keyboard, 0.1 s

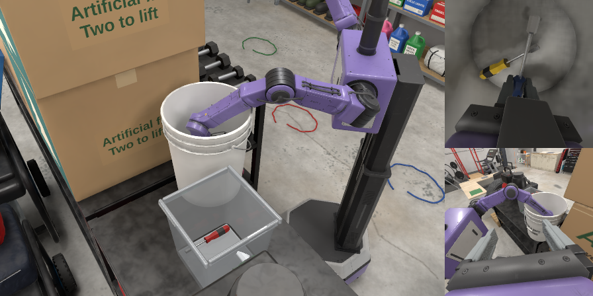R 151 586 1410, -3 41 -91, -100 -8 0, 94. L -36 1099 1043, 22 97 -12, 8 10 99, 25. Camera 2045, 0 69 73, 100 0 0

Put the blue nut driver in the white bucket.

L> z17
